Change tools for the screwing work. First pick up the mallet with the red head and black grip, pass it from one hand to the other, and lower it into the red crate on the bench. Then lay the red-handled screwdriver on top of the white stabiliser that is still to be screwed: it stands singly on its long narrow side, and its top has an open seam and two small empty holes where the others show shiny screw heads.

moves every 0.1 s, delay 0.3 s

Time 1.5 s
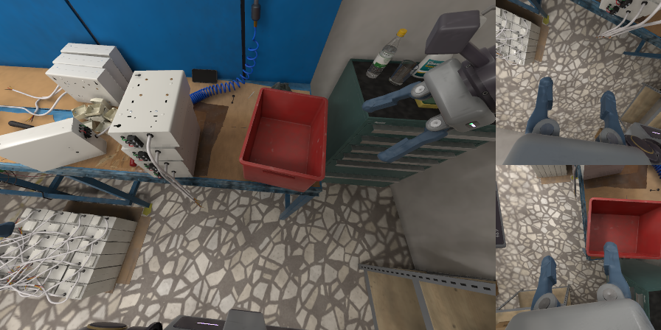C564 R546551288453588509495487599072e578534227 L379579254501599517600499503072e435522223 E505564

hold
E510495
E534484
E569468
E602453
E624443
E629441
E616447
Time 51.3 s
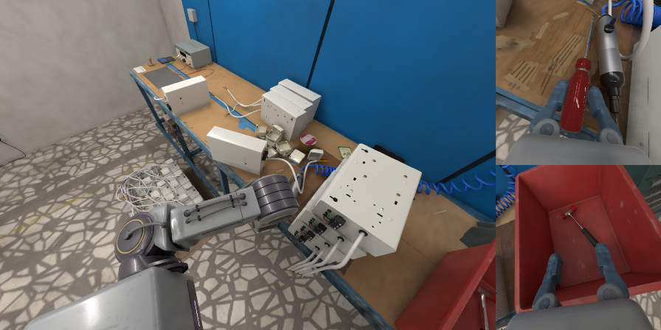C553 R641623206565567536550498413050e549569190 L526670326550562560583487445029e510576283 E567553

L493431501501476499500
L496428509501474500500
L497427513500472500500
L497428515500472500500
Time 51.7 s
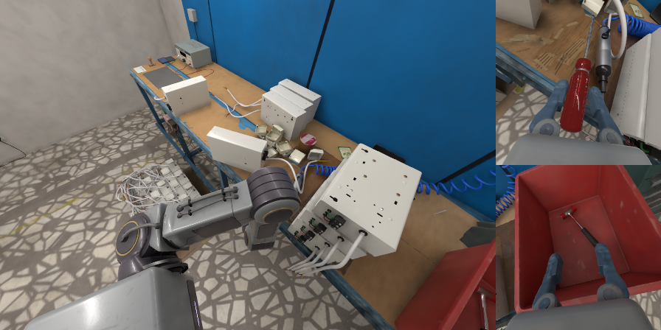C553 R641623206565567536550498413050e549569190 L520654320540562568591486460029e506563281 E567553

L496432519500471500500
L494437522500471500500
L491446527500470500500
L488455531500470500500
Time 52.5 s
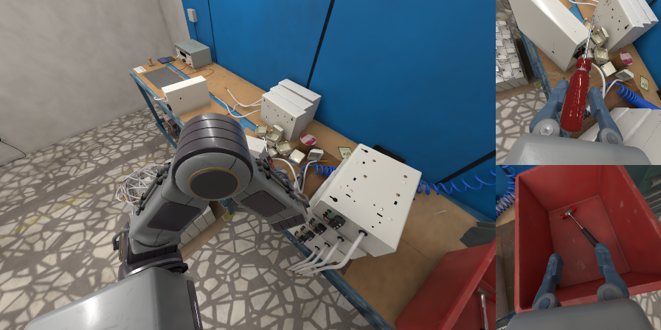C553 R641623206565567536550498413050e549569190 L516616333492561579597487520029e486538280 E567553

L476499551501470500500
L474504554501471500500
L473508555501471500500
L472510556501471500500
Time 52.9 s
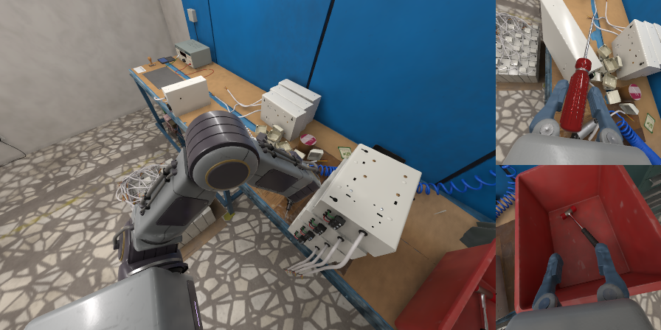C553 R641623206565567536550498413050e549569190 L509612348467562571585487551029e489543286 E567553

L473511555501472500500
L475510553501473500500
L479508544501478500500
L485506533501484500500
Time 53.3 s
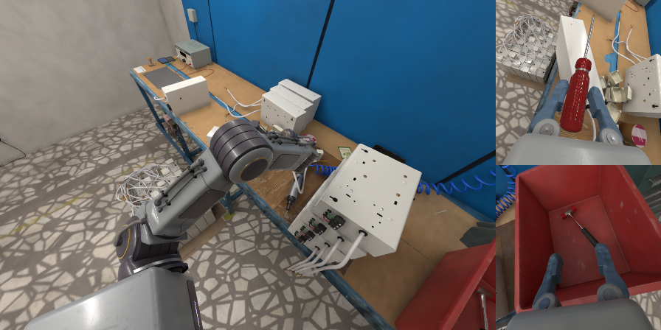C553 R641623206565567536550498413050e549569190 L501615365446562557564487576029e496556296 E567553

L491504520501491501500
L496503511
hold
L500500502500499500500
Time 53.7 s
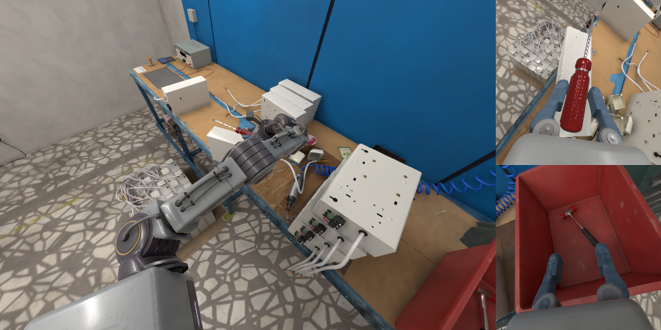C553 R641623206565567536550498413050e549569190 L495617377435562544546487588029e499573304 E567553

L500500501
hold
hold
hold
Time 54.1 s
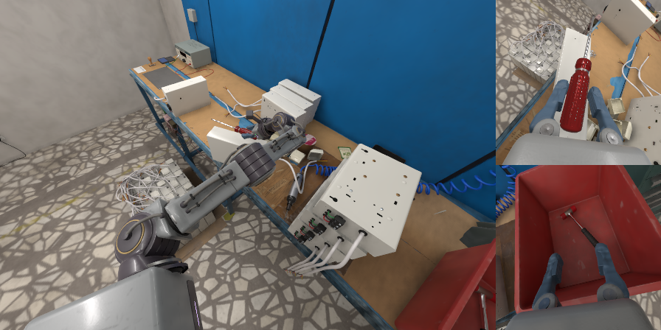C553 R641623206565567536550498413050e549569190 L495618378434561543545487588029e499576305 E567553

L503506500500498500500
L505512499501496500500
L507519499501494500500
L508522498501494500500
L507521499500495500500e498532505
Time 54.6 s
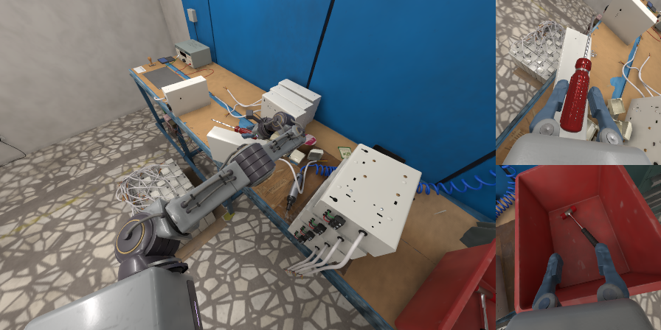C553 R641623206565567536550498413050e549569190 L495618378433562542544487589029e500579305 E567553

L505518499
L502514500
L501512500500499500500
hold
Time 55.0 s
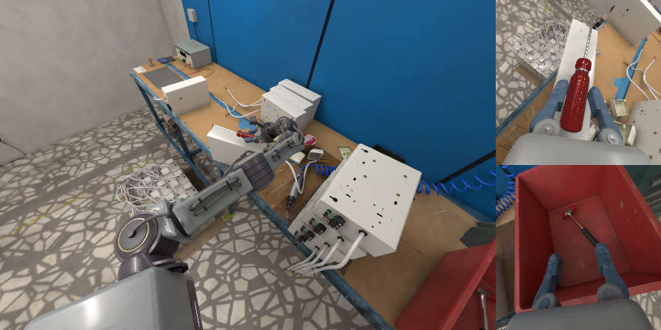C553 R641623206565567536550498413050e549569190 L497625378431561538538486591029e500588306 E567553

hold
L500502500
hold
hold
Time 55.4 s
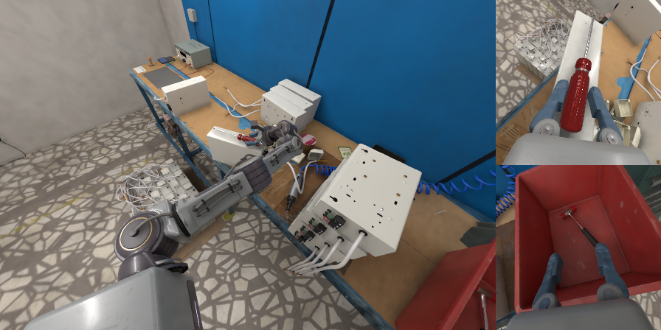C553 R641623206565567536550498413050e549569190 L498628378430561537537486592029e500591307 E567553

L500501500500500500523
hold
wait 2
R500500500
hold
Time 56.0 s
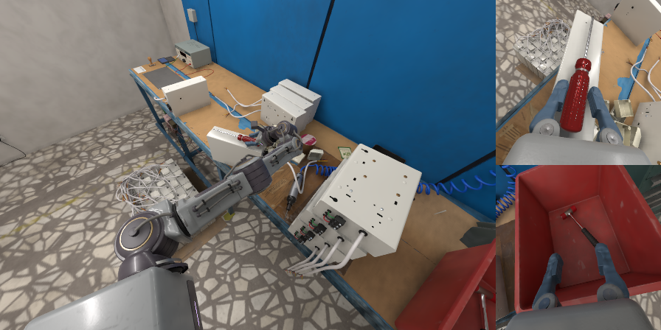C553 R641623206565567536550498413050e549569190 L498628378430561537537486592031e500591307 E567553

hold
hold
L500499500
L503492498
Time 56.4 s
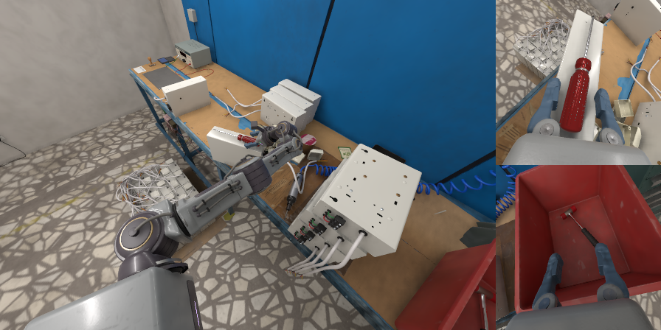C553 R641623206565567536550498413050e549569190 L498629378430561537537486592052e500591307 E567553

L507482496
L516468492
L524457488
L531450484
L533450482
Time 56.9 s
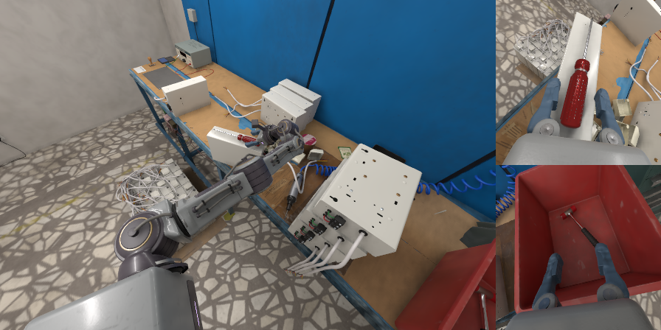C553 R641623206565567536550498413050e549569190 L500624377430561537537486592052e500589306 E567553

L530457483
L523467487
L514479492
hold
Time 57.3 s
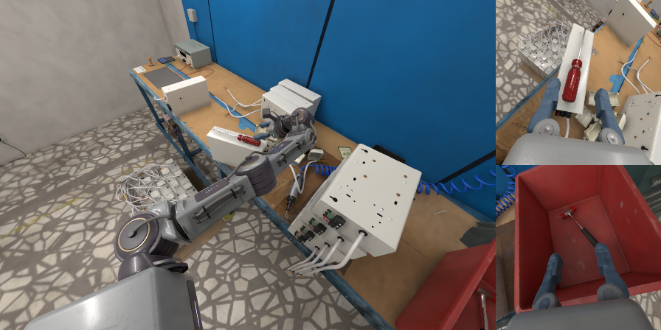C553 R641623206565567536550498413050e549569190 L509609372430561537537486592052e502584303 E567553

hold
hold
hold
hold
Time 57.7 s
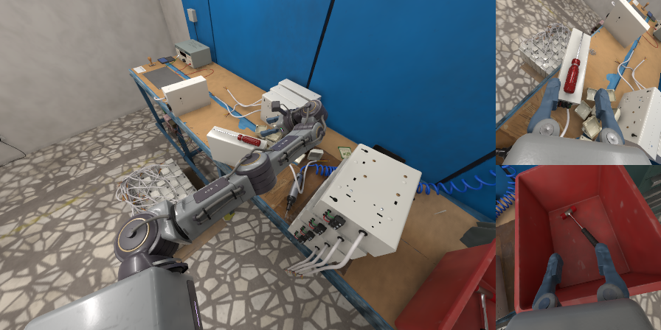C553 R641623206565567536550498413050e549569190 L513604370430561537537486592052e502582303 E567553

hold
hold
hold
hold
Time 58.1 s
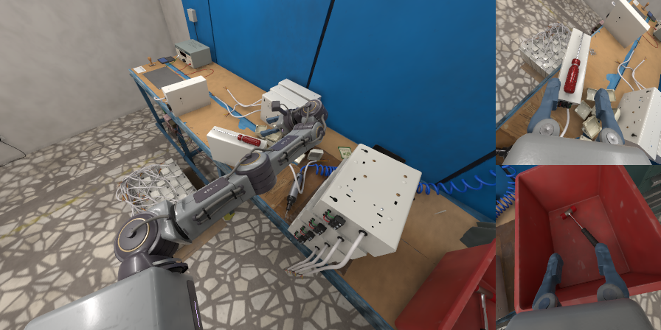C553 R641623206565567536550498413050e549569190 L513604370430561537537486592052e502582303 E567553

hold
hold
hold
hold
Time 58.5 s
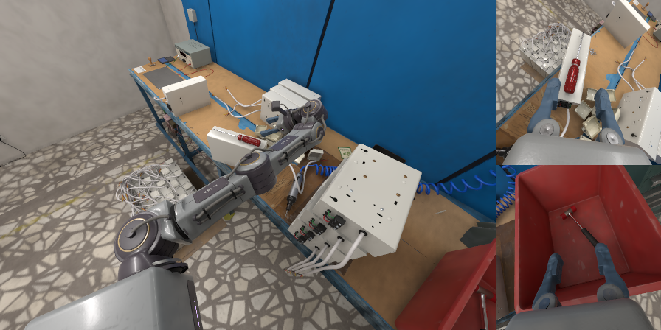C553 R641623206565567536550498413050e549569190 L513604370430561537537486592052e502582303 E567553

done
